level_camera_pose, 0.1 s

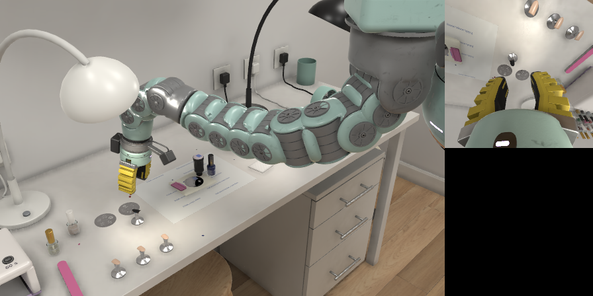R -215 575 855, -17 98 6, -33 0 -95, 39. Camera 718, -1 50 87, 100 2 0
R446644464483598506467500405039

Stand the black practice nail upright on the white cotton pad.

R446649464483598506467500405038
